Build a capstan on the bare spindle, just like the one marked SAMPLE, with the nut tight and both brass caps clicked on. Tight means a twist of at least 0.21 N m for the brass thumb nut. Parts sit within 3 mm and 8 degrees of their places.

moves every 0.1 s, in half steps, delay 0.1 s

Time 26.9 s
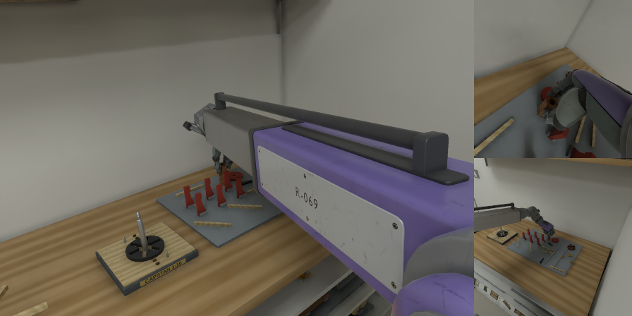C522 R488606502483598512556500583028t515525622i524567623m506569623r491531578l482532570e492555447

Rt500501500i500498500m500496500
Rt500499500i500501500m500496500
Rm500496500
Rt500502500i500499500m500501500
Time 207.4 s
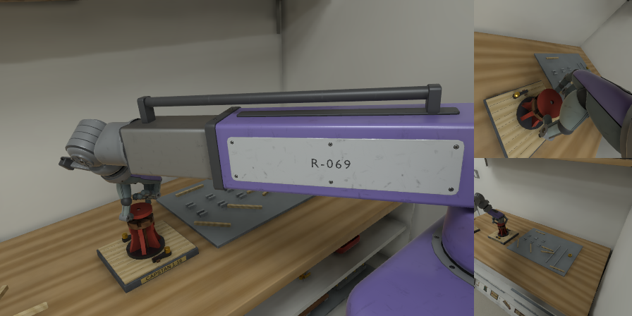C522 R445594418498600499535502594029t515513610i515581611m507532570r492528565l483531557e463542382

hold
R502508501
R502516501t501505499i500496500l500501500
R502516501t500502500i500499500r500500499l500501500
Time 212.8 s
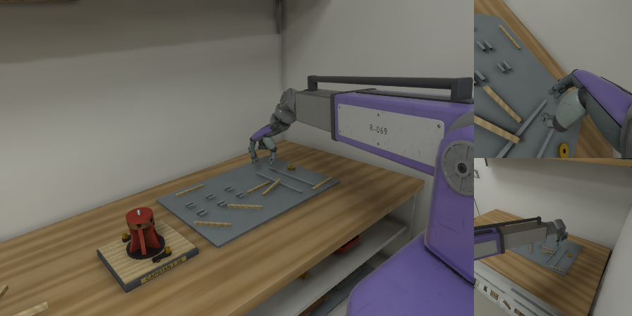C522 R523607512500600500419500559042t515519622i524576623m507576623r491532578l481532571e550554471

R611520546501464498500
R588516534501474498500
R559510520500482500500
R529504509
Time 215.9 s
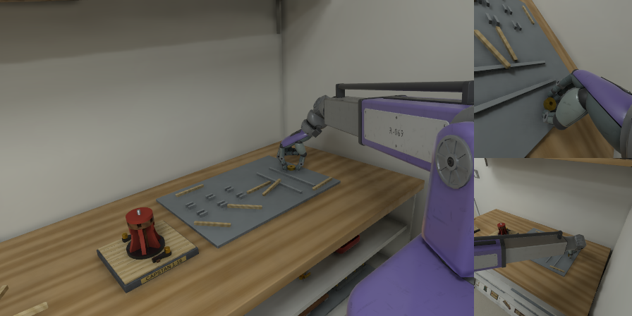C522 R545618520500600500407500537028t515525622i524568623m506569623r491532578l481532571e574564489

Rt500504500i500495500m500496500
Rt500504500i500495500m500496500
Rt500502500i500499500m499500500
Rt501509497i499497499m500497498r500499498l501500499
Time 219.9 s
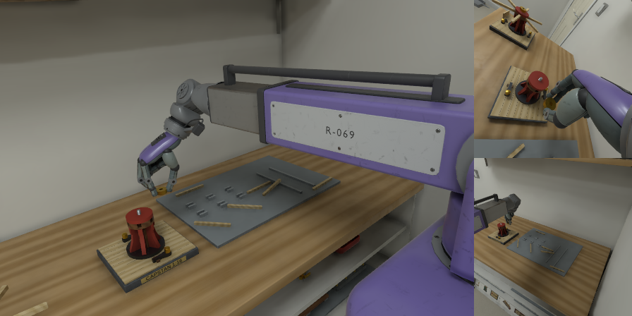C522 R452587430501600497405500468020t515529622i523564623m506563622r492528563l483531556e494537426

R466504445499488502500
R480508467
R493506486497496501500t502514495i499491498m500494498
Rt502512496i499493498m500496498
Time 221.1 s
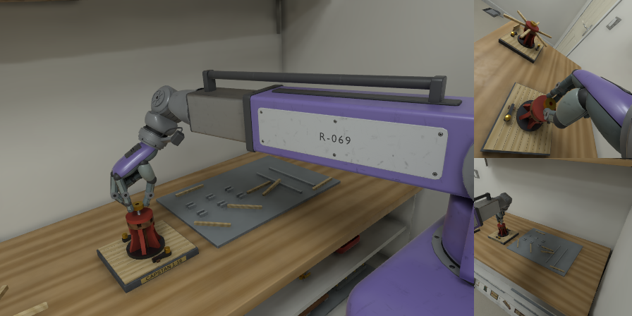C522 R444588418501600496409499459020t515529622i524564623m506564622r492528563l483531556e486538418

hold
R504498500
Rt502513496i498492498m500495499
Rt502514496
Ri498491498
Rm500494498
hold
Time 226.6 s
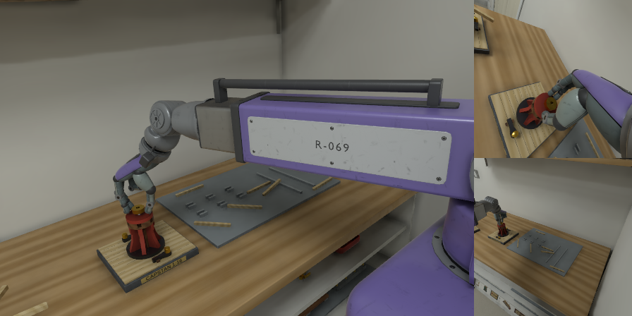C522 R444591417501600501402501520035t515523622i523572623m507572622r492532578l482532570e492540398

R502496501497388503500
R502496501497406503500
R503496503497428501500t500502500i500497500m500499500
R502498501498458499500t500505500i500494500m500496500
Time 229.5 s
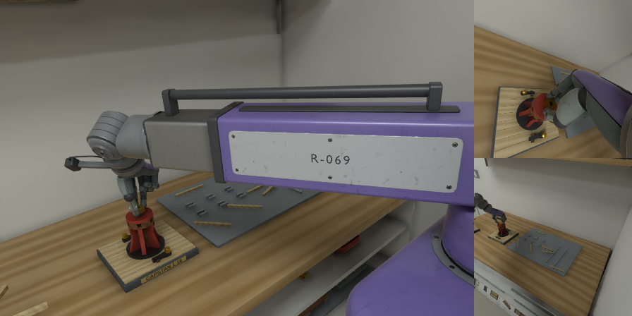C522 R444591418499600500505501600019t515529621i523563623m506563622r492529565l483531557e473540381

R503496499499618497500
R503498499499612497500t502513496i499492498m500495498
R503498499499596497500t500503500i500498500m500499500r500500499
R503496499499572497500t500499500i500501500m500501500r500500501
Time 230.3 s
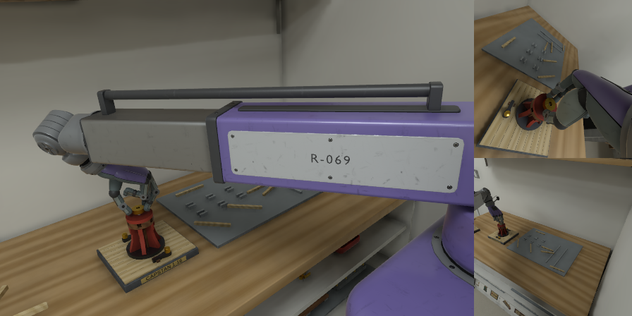C522 R444591418500600501588500547023t514526622i523565623m506565622r492529565l483531557e445540391

Rt501494500i500510500m500506501r500500503l500500505
Rt500495500i500509500m500506501r499501506
Rt500498500i500504499l500501509
R502498501500498500500t500501500m501502500l500501506
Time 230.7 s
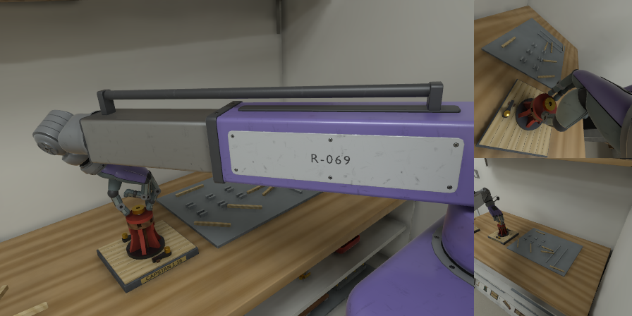C522 R444591418500600500588500547036t515521622i523574624m506571623r492529570l483531561e445540391

R502498501500476500500i501499500r500501503
R503498499499450502500r500501503
R503498499499418502500m500501500r500501503l500501502
R503498499500398500500r500501503l500501502
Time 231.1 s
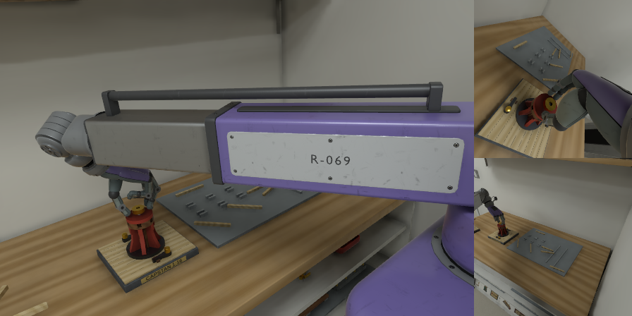C522 R444591418500600500576500566035t515522622i524573623m507572623r492530575l482531566e447540389

R503498499502386501500r500501503l500501502
R503498499502384501500l500500504
R504496500501384503500l500500503
R504498500501384503500
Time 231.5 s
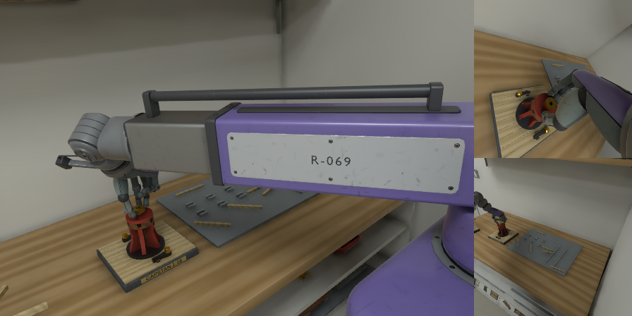C522 R444591418501600499508500600035t515522622i524573623m506573623r492532578l482532569e465540381

R503498499501384503500
R503498499501382503500
R504496500501384503500
R504496502500386504500
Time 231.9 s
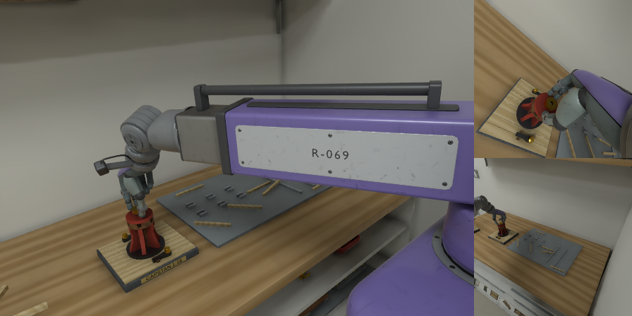C522 R444591417502600500434501575035t515523622i524573623m506573623r492532578l482532570e484540385

R504496502498384504500
R503496503498384504500
R503496503499384502500
R501498503497386501500
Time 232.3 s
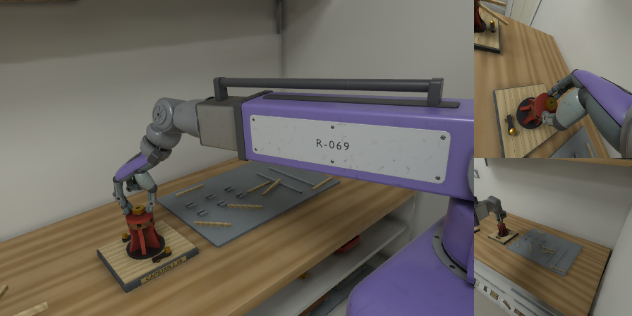C522 R444591418501600501400501506035t515523622i524573623m506573623r492532578l482532570e492540401

R502498501497398501500
R502496501497418503500t500501500i500495500m500498500
R502496501497450501500t500505500i500492500m500495500
Ri500492500m500495500
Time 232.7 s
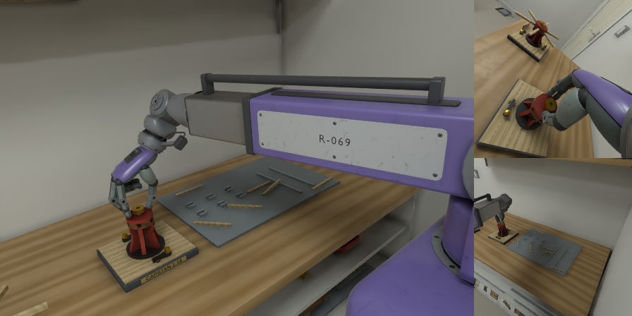C522 R444591418499600501416500446033t515523622i524570623m506572623r492532578l482532570e485540418

Rt500504500i500492499m500495500
Rt500504500i500493499m500495500
Rt500499500i499498500m500495500
Ri499499500m500495500
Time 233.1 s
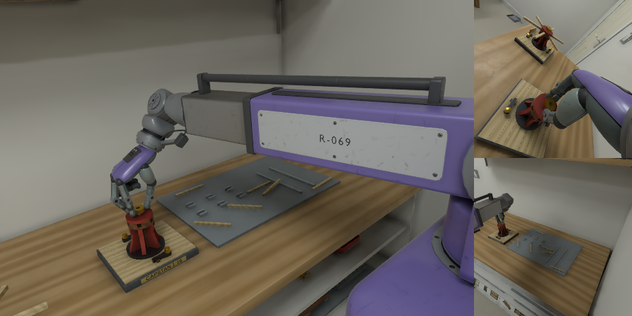C522 R444591418500600500419500442023t515527622i525564623m506565623r492532578l482532570e483540420

Rt500504499i499497499m500498499
Rt501513496i499492498m500495497r500499497l501500498
Rt502520494i498489498m499491496r500499496l501499496
R504498500500502500500t501515496i498491498m499492497r500499496l502499496
R504498500500524500500i498490498r500499496l502499496
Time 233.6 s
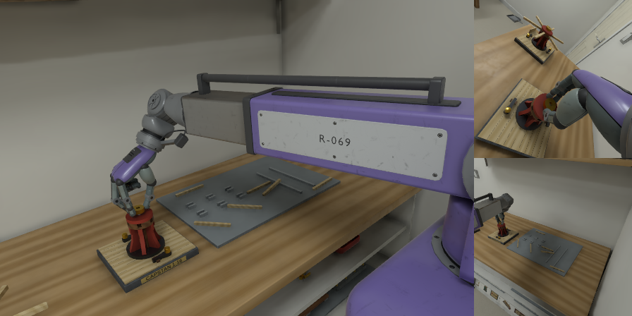C522 R444591418500600500419500442020t515528621i524563623m506564623r492531576l482532568e483540420

R504498502500552500500t502514496r500499496l501499496
R504498502500582500500t503516495i499490498m500492497r500499496l501499496
R504498502500602500500t504519494i499489497m500491496r500499496l501499496
R504498500502614501500t504520493i498487497m500490496r500499496
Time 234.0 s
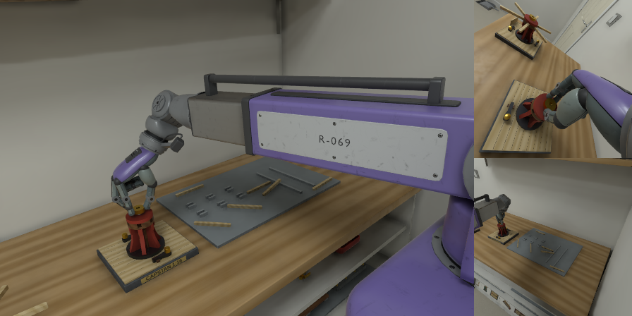C522 R444591418501600500405501469020t514528622i524563623m506563623r492530572l484530563e488540414

R504498500502616501500r500499496l500500498
R503498499504616502500r500499496
R503498499502618501500r500499496l500501499
R503498499502618501500
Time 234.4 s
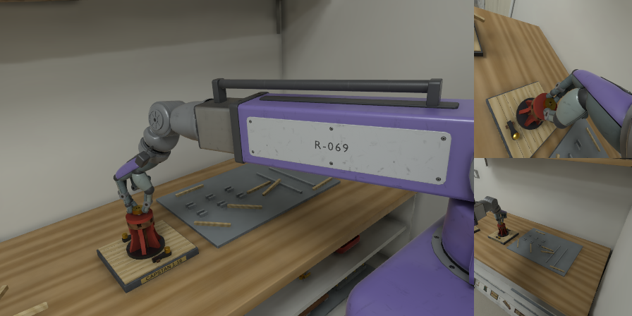C522 R444591418501600499411501545019t515529622i524563623m506563623r492529568l484530559e491540395

R503498499502616501500
R503498499503616499500r500500497l500501499
R503498499503616499500
R503498499503616499500
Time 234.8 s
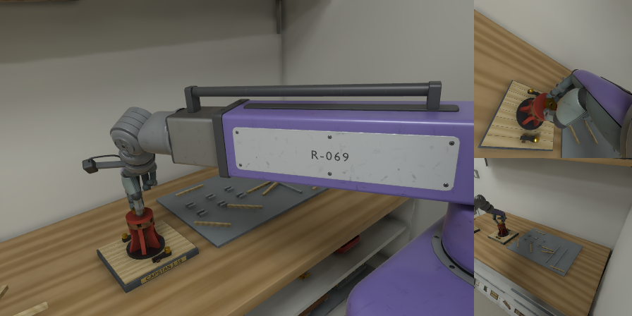C522 R444591418499600499470501596019t515529622i524563623m506563623r492528566l483531557e479540382

R503498499501618498500
R503498499499618497500
R503498499499616497500t503516494i498490497m500493497r499501499
R503498499499602497500t501506498i499496499m500497499r500500499
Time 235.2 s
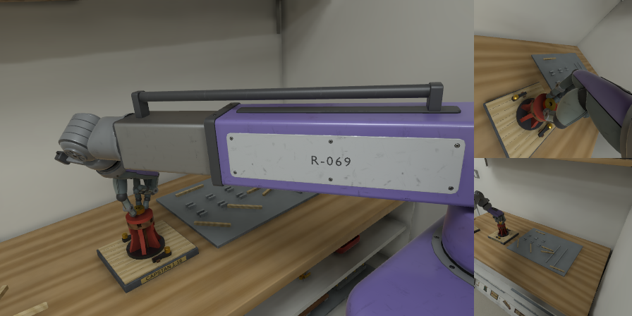C522 R444591418498600500547501588019t515529622i524562623m506563623r492528564l483531556e459540383

R503498499499580497500t501500500i500501500m500501500r500499500
R503498499499550497500t501500500r500499500
Rt501500500i500501500m500501500
R503498499i500501500m500501500
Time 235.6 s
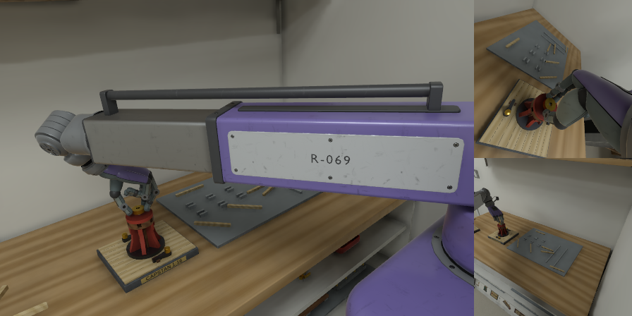C522 R444591418499600501587500549023t514527622i524564623m506564623r492528564l483531557e445540391

Rt500498500i500503500m500502500
Rt500494500i500508500m500506500r500501502l500500502
Rt500493500i500508500m500507500r500501505l500499506
Rt500497500r499503508l500500510
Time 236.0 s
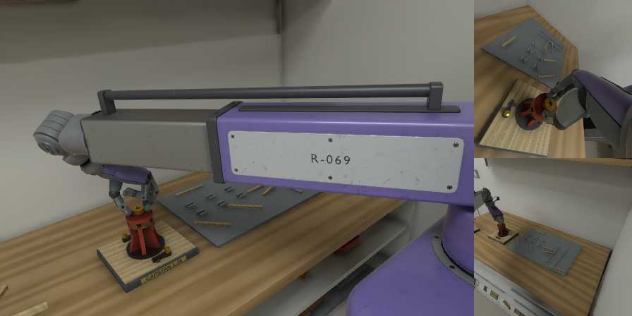C522 R444591418500600500588500547026t515525622i524566623m506566623r492528565l483531557e445540392

Rt500501500i499502500r499502508l500500505
R502498501500486500500r499502506l500500503
R502498501500460500500l500501502
R503498499500430500500i500499500r500501503l500502506
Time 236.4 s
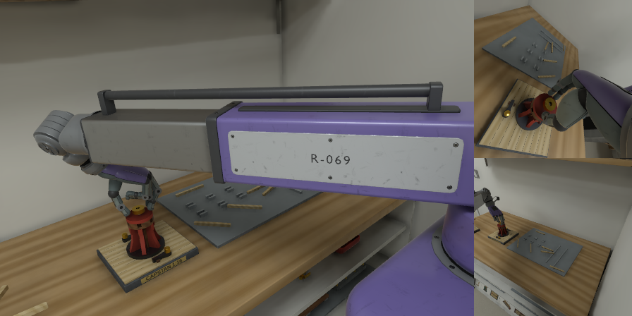C522 R444591418500600500588500548036t515522622i524573623m506572623r492530574l483531564e445540391

R503498499502406501500
R503496499502392501500l500501502
R503496499502384501500l500500502
R503498499499384502500
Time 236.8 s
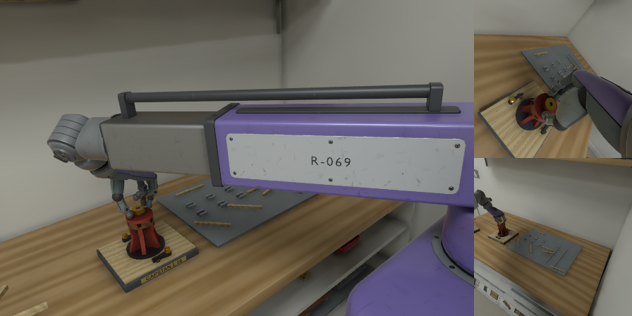C522 R444591418500600500545500589035t515522622i524572623m506572623r491531578l482532569e458540383

R503498499499382502500
R503498499501384503500
R504496500501382503500
R504498500501382503500
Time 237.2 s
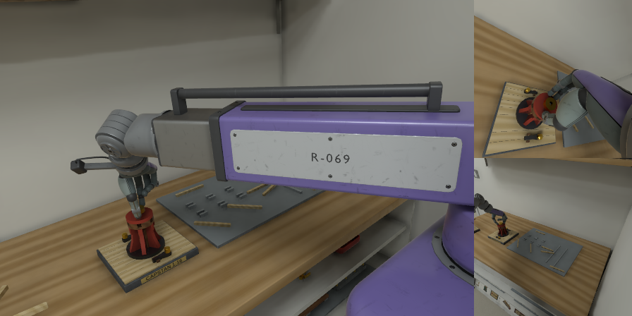C522 R444591418501600499468501595035t515522622i524572623m506572623r491531578l482532570e478540382

R504496502500384504500
R504496502500384504500
R504496502498384504500
R502498501499384502500
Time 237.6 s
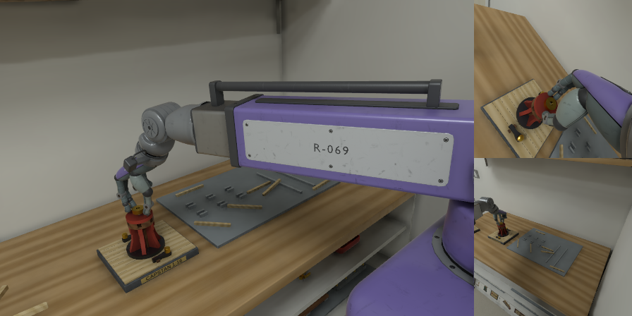C522 R444591418501600500415501552035t515522622i524572623m506572623r491531578l482532570e491540395

R501498503497384503500
R501496503497394503500
R502496501497410501500
R502496501497438501500t500503500i500495500m500497500
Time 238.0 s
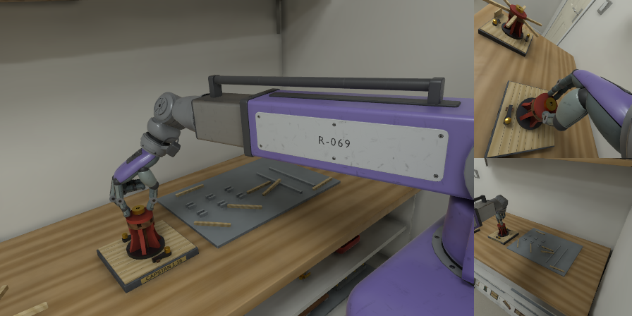C522 R444591418500600501405501468035t515522622i524572623m506572623r491531578l482532570e488540413

R502498501497468501500t500505500i500494500m500495500
Ri500493500m500495500
Rt500504500i500493499m500495500
Rt500504500i500493499m500495500
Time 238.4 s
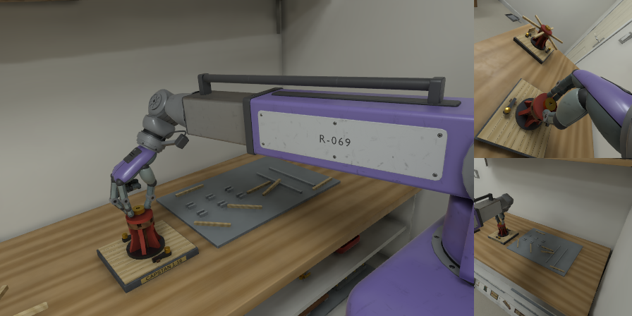C522 R444591418499600500418500443026t515526622i524566623m506568623r491531578l482532570e484540420

Rt500499500i500499500m500495500
Rm500495500
Rt501507498i499497499m500498499
R504498500t502515496i499493498m500495497r500499496l501500497
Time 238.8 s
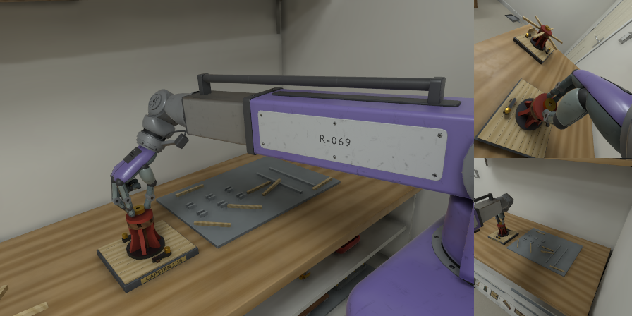C522 R444591418500600500418500443023t514526622i524564623m506564624r491531578l482532570e484540420

Rt502518495i499492498m500492496l501499496
R504496500500514500500t502515496r500499496l502499496
R503496499500540500500r500499496l502499496
R503498499500570500500m499492497r500499496l501500496
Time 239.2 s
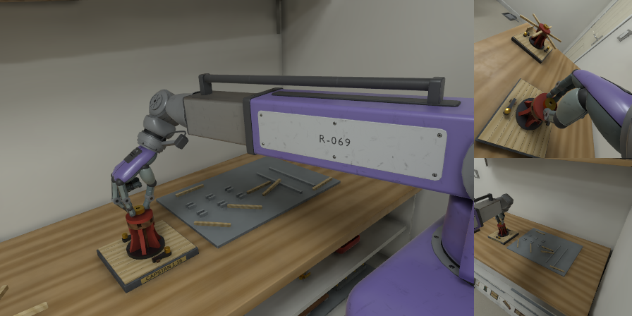C522 R444591418500600500415500448020t514529622i524564623m507564623r492530575l483531566e484540420

R503498499500596500500t503516495i498491498m499491497r500499496l501499496
R503498499500610500500t503518494i498490498m499490496r500499496l501499496
R503498499502616501500t503520492i498488497m499489495r500499496
R503498499502616501500t503520493r500499496l500500498
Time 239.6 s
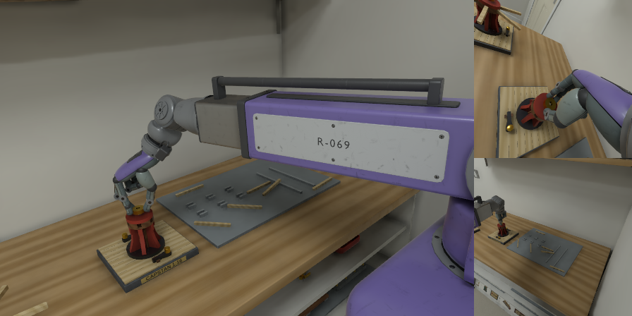C522 R444591418501600499401501511019t514529622i524564623m506564623r492529570l484530560e491540406

R503498499504614502500r500499496
R503498499504616502500m500490496r500500496l500501499
R503498499502616501500
R503498499502616501500
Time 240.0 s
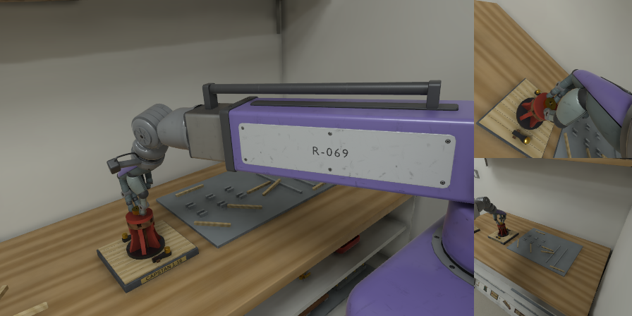C522 R444591418500600499438501578019t514530622i524564623m506564622r492528567l483530558e488540388

R502498501503616499500r500500497l500501499
R502498501503616499500
R502498501501618498500
R502498501501616498500
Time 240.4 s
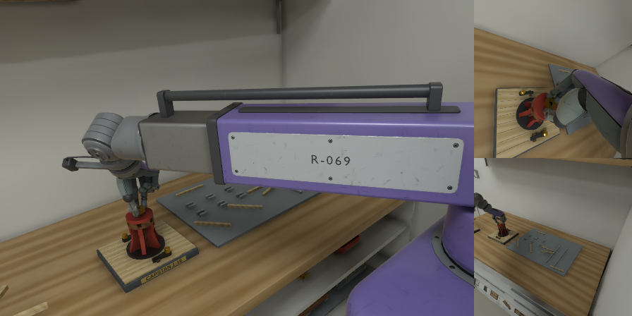C522 R444591418499600500512500599019t514529622i524564623m506563622r492528565l483531556e471540381

R503498499499618497500
R503496499499608497500t502510497i499494499m500495498
R502496501499592497500t500500499i500499500m500499500r500500501
R502496501499562497500t500499500i500501500m500501500r500500501
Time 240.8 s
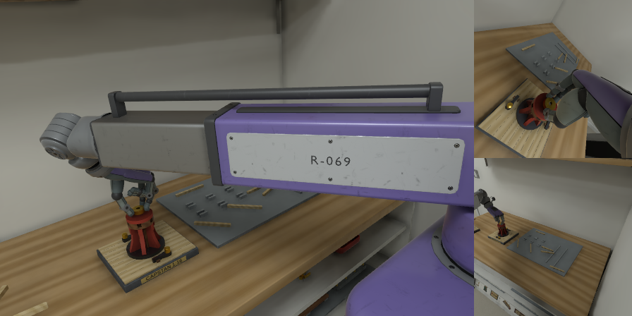C522 R444591418499600500577500564020t515529622i524564623m506564622r492528564l483531556e451540386

Rr500500499
R503498499500510500500t501500500i500502500m500501500r500500499
R503498499500502500500m500501500
Rt501496500i500505500m500505500r500500501
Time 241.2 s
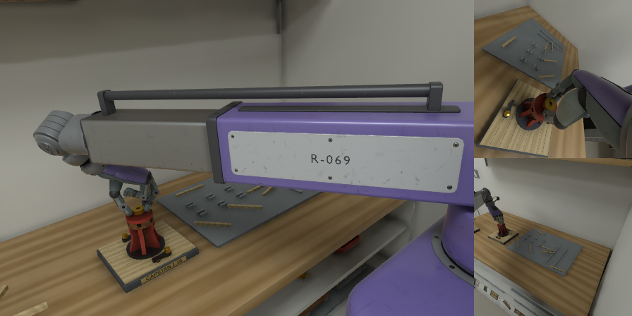C522 R444591418500600501588500547024t514526622i524565623m506565623r492528565l483531556e445540392

Rt501494500i500507500m500507500r499501505l500500506
Rt501495500i500506500r499501506l500500509
Rt500499500i500503499l499500509
R503498499500492500500t500501500r500501503l500500504
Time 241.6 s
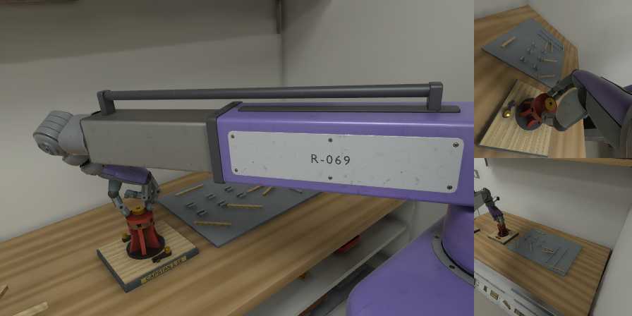C522 R444591418500600500588500547036t515521622i524572623m506572623r492529571l483531563e445540392

R503498499500468500500r500501503l500500502
R503498499500440500500r500501503l500501502
R503498499500412500500r500501503l500501502
R503498499500394500500r500501503l500501502
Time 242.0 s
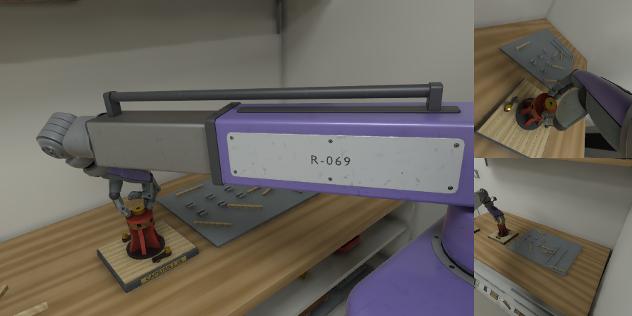C522 R444591418500600500572500569035t515522622i524572623m506572623r492531575l482531566e448540388

R504498500502386501500l500501504
R504498500501384503500
R503498499501384503500
R503496499501384503500
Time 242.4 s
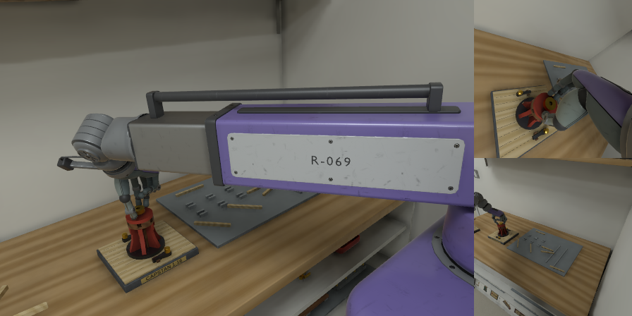C522 R444591418501600499504501600035t515522622i524572623m506572623r492531578l482532570e467540381

R503496499501386503500
R504498500501386503500
R504498502501386503500
R504498502499384502500
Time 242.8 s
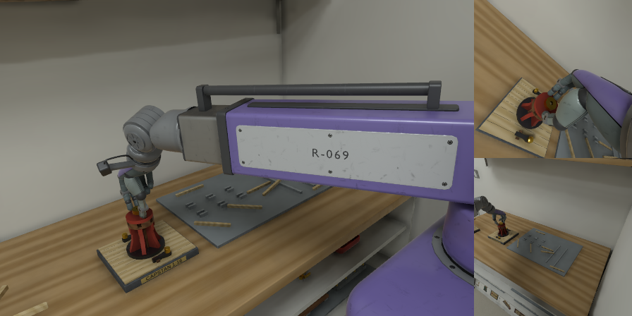C522 R444591417501600500432501573035t515522622i524572623m506572623r492531578l482532570e485540386

R503496503499384502500
R501496503498386504500
R502496501498384504500
R502496501497388503500
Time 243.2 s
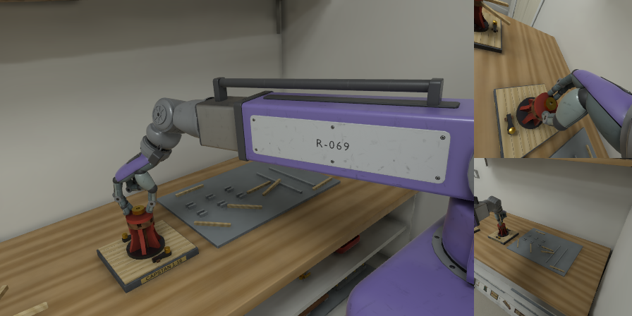C522 R444591417501600501400501504035t515522622i524572623m506572623r492531578l482532570e492540402

R502496501497404501500
R503498503497428501500t500503500m500498500
R502498501497460501500t500505500i500497500m500495500
Rt500505500m500495500
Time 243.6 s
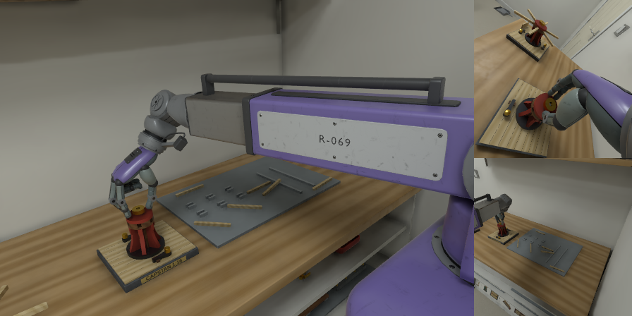C522 R444591418500600501415500447033t515524622i524572623m506571623r492531578l482532570e485540417

Rt500505500i500497500m500495500
Rt500499500i500497500m500495500
Rt500499500i500497500m500495500
Ri500497500m500497500
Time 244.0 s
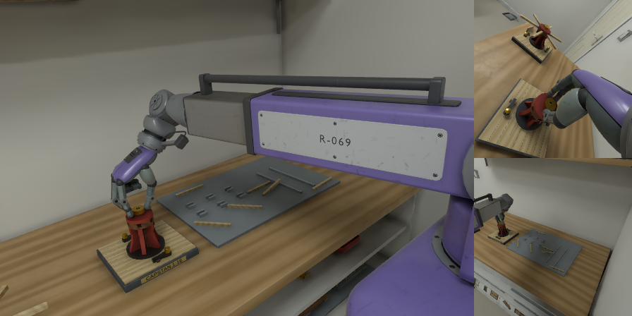C522 R444591418500600500417500445025t515527622i524569623m506566623r492531578l482532570e484540419

Ri500497501m500500499
Ri500497500
Ri500495500m500501500
Ri500494499
Rt500504499i499499500m500499500
